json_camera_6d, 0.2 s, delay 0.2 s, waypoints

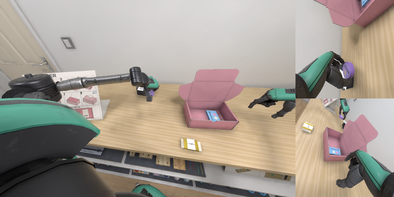R 523 55 448, 1 69 72, -76 -46 46, 46, tips 15 5 125, 15 89 126, 6 43 74, -10 41 66, -21 39 59. L 12 -41 618, -20 37 91, -88 35 -33, 32, tips 15 -14 124, 15 -77 125, 6 -45 62, -10 -42 56, -22 -42 51. Base. Head 35 37. Camera 497, -5 -76 -65
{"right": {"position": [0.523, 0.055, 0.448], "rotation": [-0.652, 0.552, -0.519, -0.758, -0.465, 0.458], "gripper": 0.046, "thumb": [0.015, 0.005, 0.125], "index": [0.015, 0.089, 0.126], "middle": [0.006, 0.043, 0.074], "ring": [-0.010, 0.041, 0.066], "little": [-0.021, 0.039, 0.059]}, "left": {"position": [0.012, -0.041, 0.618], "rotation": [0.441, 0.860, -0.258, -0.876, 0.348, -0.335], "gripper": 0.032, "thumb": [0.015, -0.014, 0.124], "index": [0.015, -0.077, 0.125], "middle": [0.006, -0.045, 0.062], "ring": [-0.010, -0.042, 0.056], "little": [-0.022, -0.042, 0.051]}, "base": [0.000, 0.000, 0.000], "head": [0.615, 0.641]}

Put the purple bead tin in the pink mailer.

{"right": {"position": [0.522, 0.055, 0.448], "rotation": [-0.658, 0.548, -0.516, -0.753, -0.469, 0.462], "gripper": 0.047, "thumb": [0.015, 0.004, 0.125], "index": [0.015, 0.089, 0.126], "middle": [0.006, 0.044, 0.073], "ring": [-0.010, 0.041, 0.066], "little": [-0.022, 0.039, 0.059]}, "left": {"position": [0.088, 0.005, 0.558], "rotation": [0.278, 0.900, -0.337, -0.951, 0.210, -0.225], "gripper": 0.018, "thumb": [0.016, -0.025, 0.123], "index": [0.016, -0.066, 0.124], "middle": [0.006, -0.045, 0.063], "ring": [-0.010, -0.042, 0.056], "little": [-0.021, -0.042, 0.051]}, "base": [0.000, 0.000, -0.001], "head": [0.612, 0.641]}
